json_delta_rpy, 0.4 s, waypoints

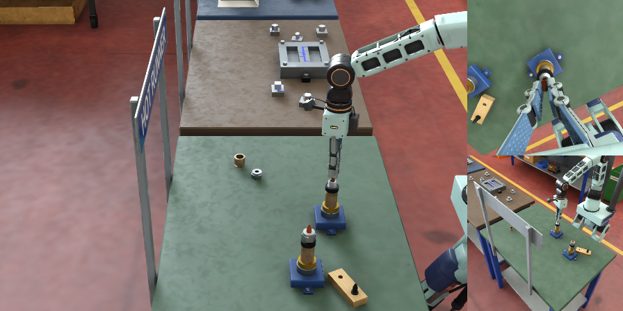R 445 -19 175, -1 0 -100, -28 -96 0, 11. Base. Camera 665 1460 1179, 2 -84 -55, -100 -2 -1

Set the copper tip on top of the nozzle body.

{"arm": {"position": {"x": 0.3, "y": 0.4, "z": -14.4}, "rotation": {"roll": -0.5, "pitch": -0.5, "yaw": 0.0}, "grip": 0.20}, "base": {"forward": -0.4, "left": 0.1, "turn_left": 0.0}}
